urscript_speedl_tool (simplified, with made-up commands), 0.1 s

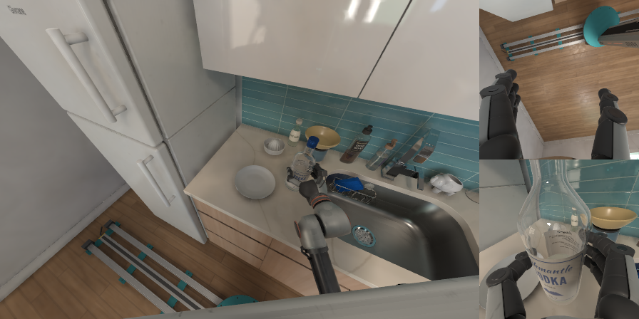R 245 506 420, -9 17 98, 100 0 9, 73, tips 0 -46 145, 23 43 147, 0 44 146, -23 43 147. L -535 269 41, 0 100 0, 71 0 -70, 126, tips 0 76 145, 23 -74 147, 0 -74 147, -23 -74 147. Base. Camera 675, 0 73 69, 100 0 0

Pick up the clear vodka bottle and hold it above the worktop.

right: speedl(in_tool([0.000, 0.000, 0.000, 0.00, 0.00, 0.00]), a=5)
right: rq_move(138)
right: set_thumb([0.000, 0.000, 0.000])
right: set_index([0.000, 0.000, 0.000])
right: set_middle([0.000, 0.000, 0.000])
right: set_ring([0.000, 0.000, 0.000])
left: speedl(in_tool([0.000, 0.000, 0.000, 0.00, 0.00, 0.00]), a=5)
left: rq_move(0)
left: set_thumb([0.000, 0.000, 0.000])
left: set_index([0.000, 0.000, 0.000])
left: set_middle([0.000, 0.000, 0.000])
left: set_ring([0.000, 0.000, 0.000])
set_base([-0.144, -0.227, -0.21])
